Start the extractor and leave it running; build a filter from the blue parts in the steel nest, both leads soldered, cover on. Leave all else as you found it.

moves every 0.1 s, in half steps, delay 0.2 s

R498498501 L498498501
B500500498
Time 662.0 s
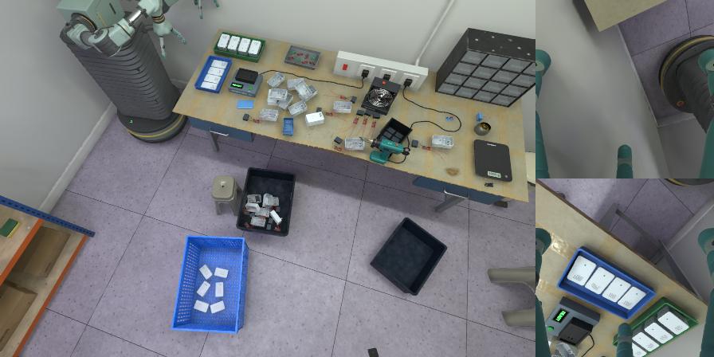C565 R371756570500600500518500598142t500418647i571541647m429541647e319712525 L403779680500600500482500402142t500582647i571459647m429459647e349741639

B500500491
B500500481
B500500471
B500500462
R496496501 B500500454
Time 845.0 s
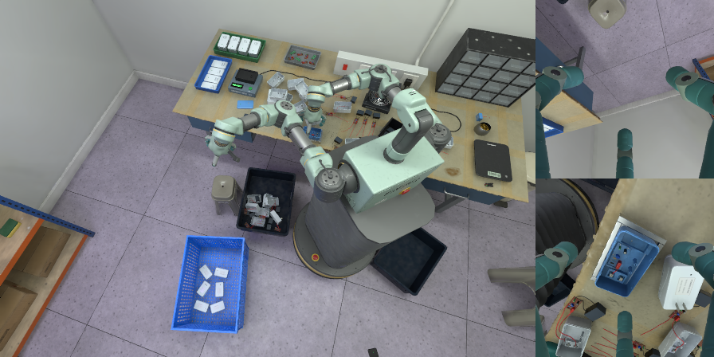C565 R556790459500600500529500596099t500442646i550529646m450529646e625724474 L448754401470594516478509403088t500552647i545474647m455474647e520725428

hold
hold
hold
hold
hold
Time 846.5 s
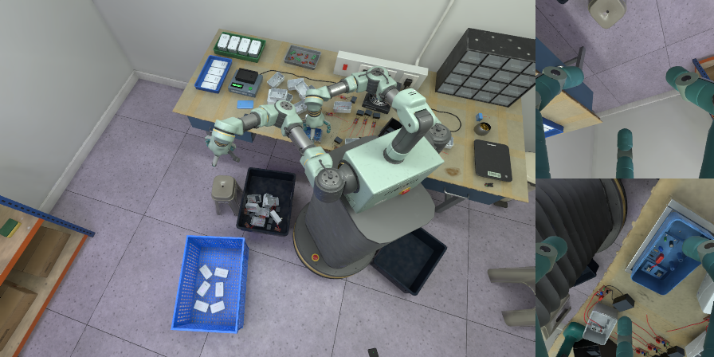C565 R563794448515598484530511595119t500432647i559534646m441534646e623727473 L448754401470594516478509403088t500552647i545474647m455474647e520725428

R503524497
R504518499
R504512499
hold
R506502500
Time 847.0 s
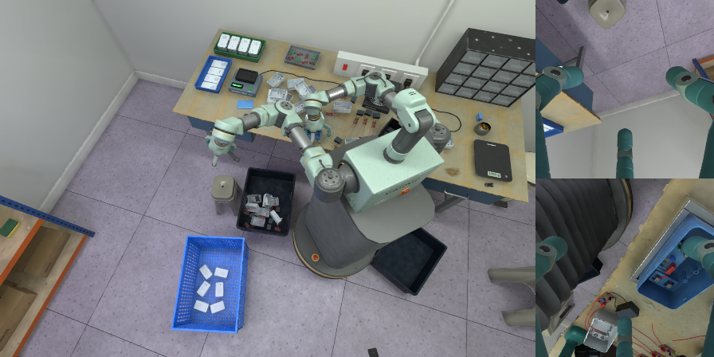C565 R564800446517597482530512595119t500432647i559534646m441534646e622732472 L448754401470594516478509403088t500552647i545474647m455474647e520725428

R508500499
hold
R507498497
R507498497
hold
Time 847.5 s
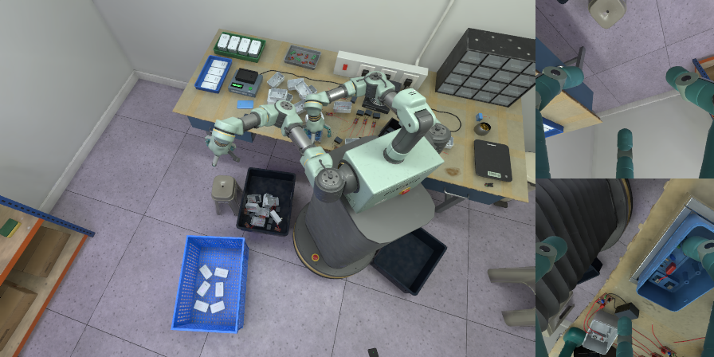C565 R564800447517597482530512595119t500432647i559534646m441534646e623733472 L448754401470594516478509403088t500552647i545474647m455474647e520725428

hold
R501496497
R499494498
R499482498
R498472501
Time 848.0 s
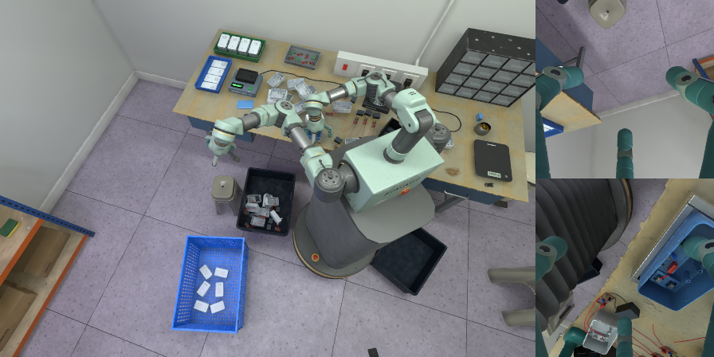C565 R565800446517597482530512595119t500432647i559534646m441534646e623733473 L448754401470594516478509403088t500552647i545474647m455474647e520725428

R495460508503500503500
R488456519507500508500
R476456539517500517500
R465462554524500525500
R462470559526500524500
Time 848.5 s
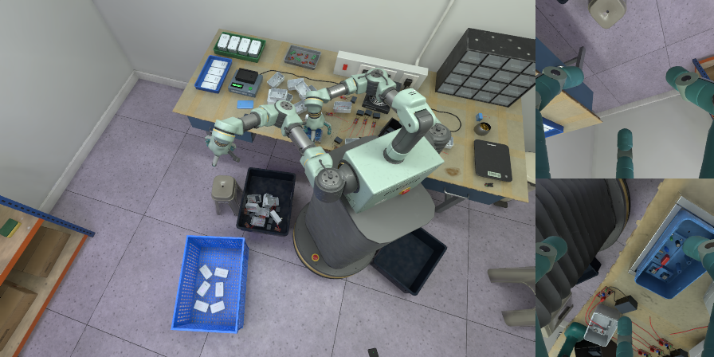C565 R563794449513598486530510595119t500432647i559534646m441534646e623728473 L448754401470594516478509403088t500552647i545474647m455474647e520725428

R468478551523500521500
R480486533516500513500
hold
hold
hold
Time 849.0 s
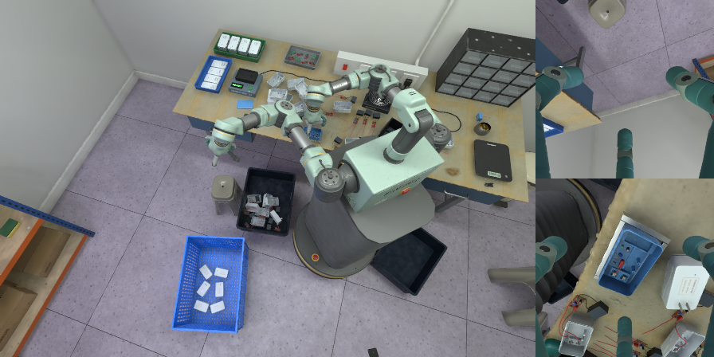C565 R556790458501600499529500596119t500432647i559534646m441534646e624724474 L448754401470594516478509403088t500552647i545474647m455474647e520725428

hold
hold
hold
hold
hold
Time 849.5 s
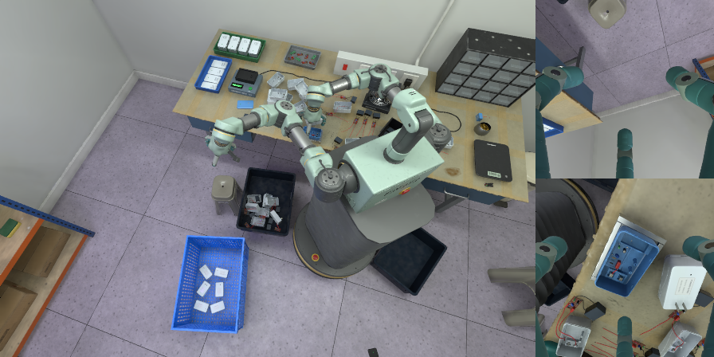C565 R556790459501600500529500596119t500432647i559534646m441534646e624724474 L448754401470594516478509403088t500552647i545474647m455474647e520725428

hold
hold
hold
hold
hold
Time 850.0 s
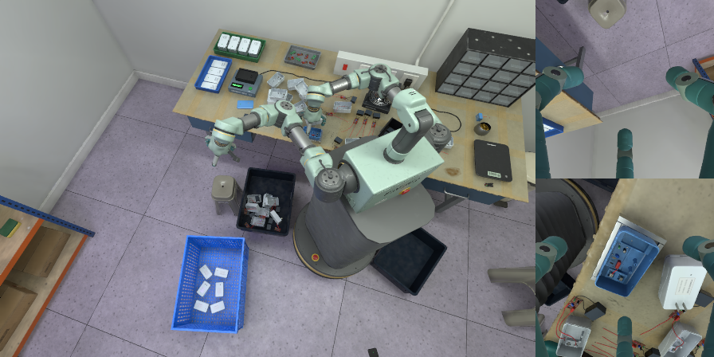C565 R556790459501600500529500596119t500432647i559534646m441534646e624724474 L448754401470594516478509403088t500552647i545474647m455474647e520725428

hold
hold
hold
hold
hold
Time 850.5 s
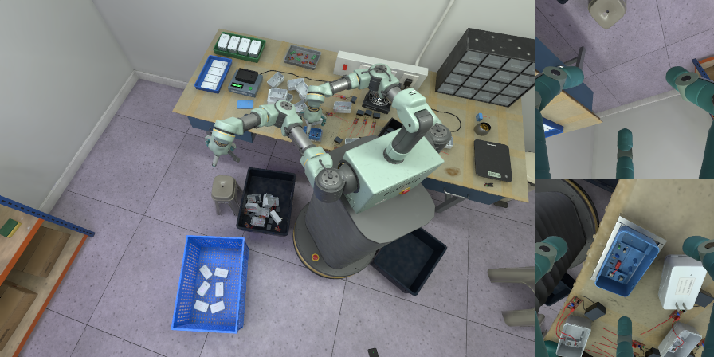C565 R556790459501600500529500596119t500432647i559534646m441534646e624724474 L448754401470594516478509403088t500552647i545474647m455474647e520725428

hold
hold
hold
hold
hold
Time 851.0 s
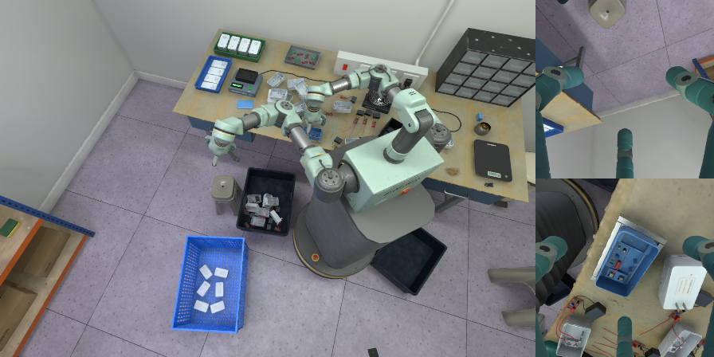C565 R556790459501600500529500596119t500432647i559534646m441534646e624724474 L448754401470594516478509403088t500552647i545474647m455474647e520725428

R515490501500502500500t500510500i492496500m508495500
R533482503500506500500t500513500i489494500m511493500
R560468507500512500500i489494500m511493500e554492518
R587454510501516497500t500506500i489494500m511494500
R614440515501522497500i489494500m511494500
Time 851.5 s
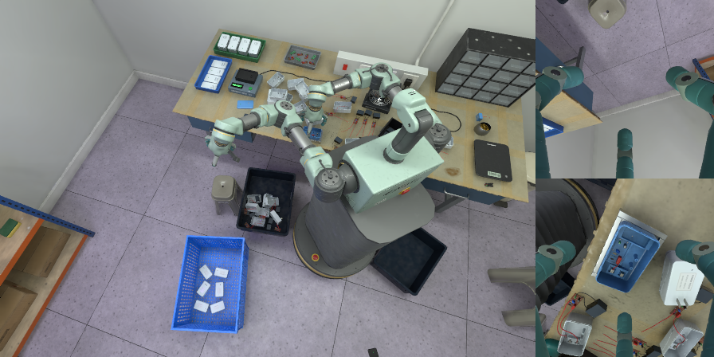C565 R558789459501600500530500595101t500442647i551529646m449529646e626723475 L448754401470594516478509403088t500552647i545474647m455474647e520725428

R635430518502526495500t500503500i489494500m511494500
R646424520502528495500t500506500i491495500m505497500
R652422518502530493500t500508500i496497500m504498500
R655426519502530493500t500511500i497498500m503498500e640460503
R656434518502530493500t500504499i494496499m507496499e645462493
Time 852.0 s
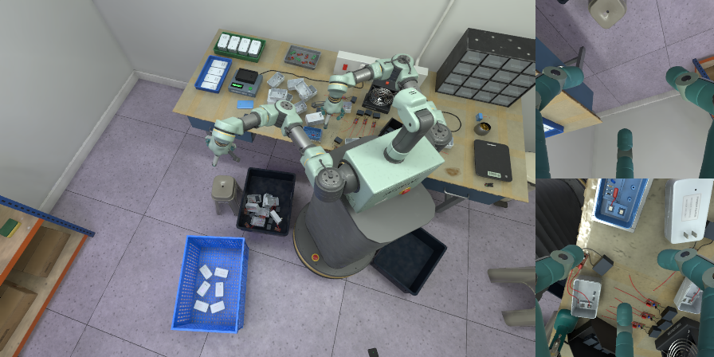C565 R585775463503600501547498588074t500451647i536521646m462522646e651715480 L448754401470594516478509403088t500552647i545474647m455474647e520724428

R659446519502530495500t500516497i477487493m523487493e651472482
R662456520502530495500t500503500i497498500m503499500
R663464520502530495500t500516497i487492496m514492496
R667472518502530495500t500496501i512507503m489507503
R667476518502530495500
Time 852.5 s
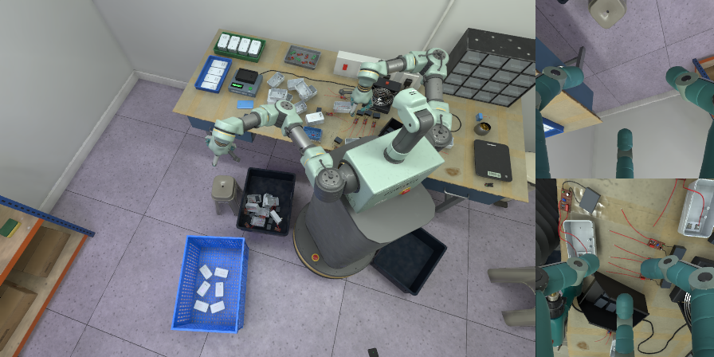C565 R617765467507600502564495577046t500465645i525514644m475515644e682708476 L448754401470594516478509403088t500552647i545474647m455474647e520724428

R668478520504530494500t500492502
R668478520504528494500
R668480520504528494500
R665484519504530494500
R665488519504530494500
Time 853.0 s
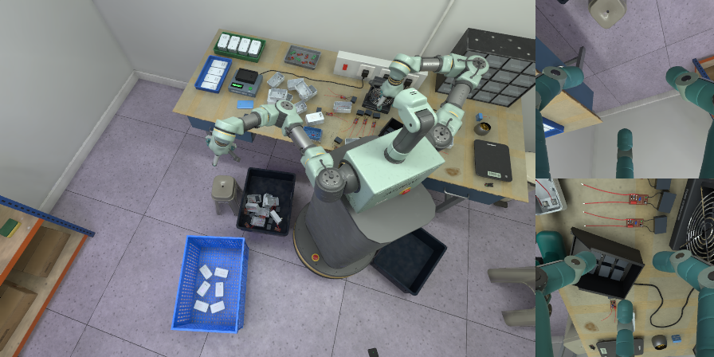C565 R647761471509600502577491564063t500460646i534519646m466520646e708707463 L449754401470594516478509403088t500552647i545474647m455474647e520724428

R665494519504530494500
R666500521504530494500
R665510519506530493500
R665520519506530493500
R663532518506528493500
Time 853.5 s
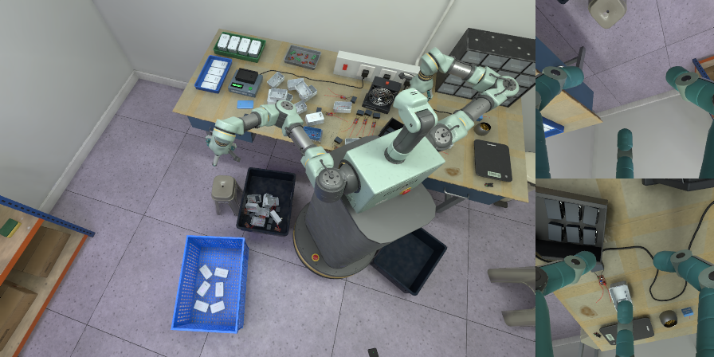C565 R684760476513599503589487545063t500460647i534520646m466520646e734713436 L449754401469594516478509403088t500552647i545474647m455474647e520725428

R661540518506528493500
R661546518506528493500e531528422
R659548519508530493500e523524436
R659550519508530493500e517526444
R659552519509530495500e513522455
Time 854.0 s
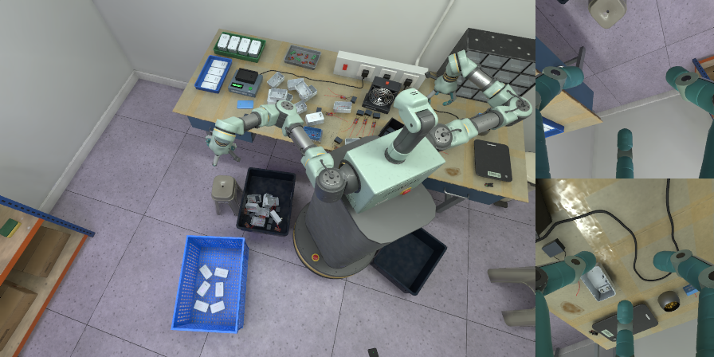C565 R716768480517598503595483526063t500460647i534520646m466520646e743719418 L449754401469594516478509403088t500552647i545474647m455474647e520725428

R660552517509528495500e508520469
R658552517509528495500e504518482
R658550517509528495500e500512496
R659550519509530495500e496512512
R659550519509530495500
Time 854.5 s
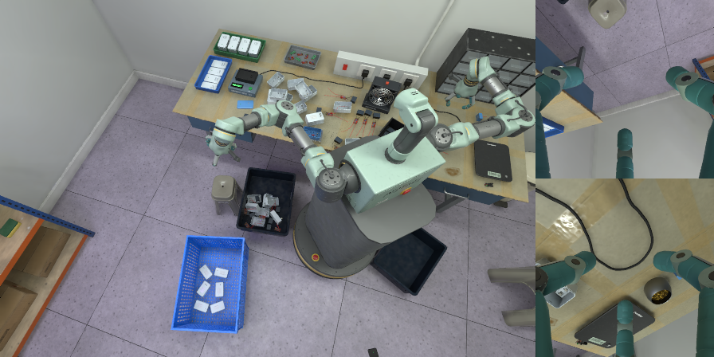C565 R748779484521598504598479505063t500460647i534520646m466520646e744723411 L449754401469594516478509403088t500552647i545474647m455474647e520725428

R657550520509528495500
R644546518509526495500
R626538517509522495500
R597526515509518495500
R570516510507514495500
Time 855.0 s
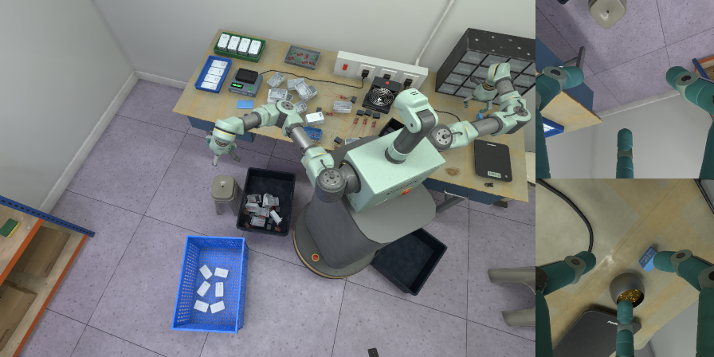C565 R776789487523597504597477487063t500460647i534520646m466520646e743723416 L449754401469594516478509403088t500552647i545474647m455474647e520725428

R541506506
hold
hold
hold
hold
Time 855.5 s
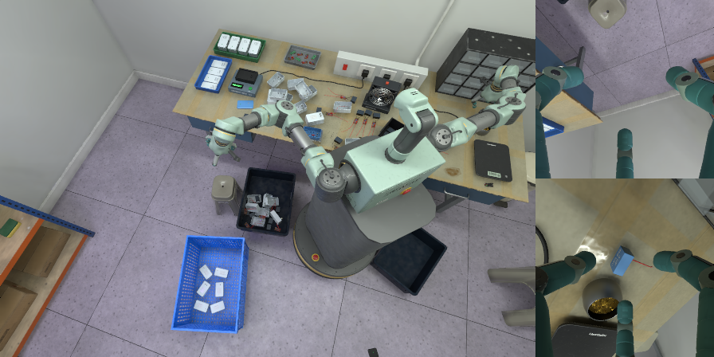C565 R788793489526597505595476479063t500460647i534520646m466520646e740721425 L449754401469594516478509403088t500552647i545474647m455474647e520725428

hold
hold
R497494497
R494492496
hold
